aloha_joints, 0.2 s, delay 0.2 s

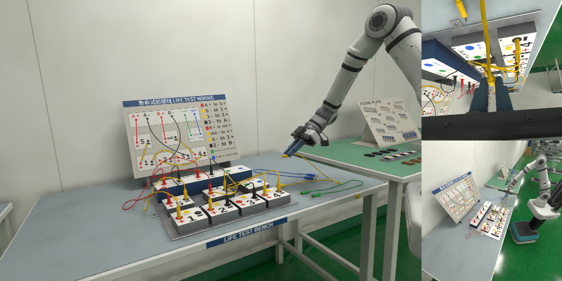R joints 31 27 121 74 54 39, 549 -91 164, 49 61 -62, -78 63 0, 10. Torso joints 512. Base. Camera 225 874 421, 58 -79 -19, -81 -58 -7
[0.538, 0.477, 2.121, 1.287, 0.938, 0.686, 0.09, 0.512, 0.000, 0.000, 0.000]

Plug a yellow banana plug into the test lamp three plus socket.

[0.324, 0.387, 1.943, 0.747, 0.935, 1.123, 0.00, 0.512, 0.000, 0.000, 0.000]
